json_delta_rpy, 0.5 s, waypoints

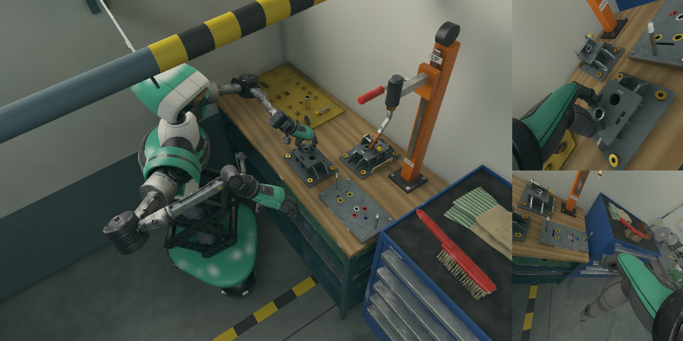R 420 -355 278, 0 0 -100, 100 0 0, 96, tips 15 -12 123, 21 106 124, 4 106 125, -13 107 122, -28 104 102. L 543 73 85, -1 4 -100, -99 -12 0, 20, tips 15 -28 124, 24 -63 125, 7 -63 125, -10 -43 56, -22 -41 51. Base. Camera 503 -985 1217, -12 64 -76, 99 1 -15

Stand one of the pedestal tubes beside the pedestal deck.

{"right": {"position": {"x": 0.1, "y": 0.0, "z": -0.1}}, "left": {"position": {"x": 0.0, "y": 0.0, "z": -0.3}, "grip": 0.29, "thumb": {"thumb_x": -0.2, "thumb_y": 4.9, "thumb_z": 0.1}, "index": {"index_x": 0.0, "index_y": -5.0, "index_z": 0.0}, "middle": {"middle_x": 0.1, "middle_y": -5.4, "middle_z": 0.3}, "ring": {"ring_x": -0.3, "ring_y": 0.6, "ring_z": 0.2}, "little": {"little_x": 0.8, "little_y": 0.9, "little_z": 0.7}}, "base": {"forward": 0.2, "left": 0.0, "turn_left": 0.0}}
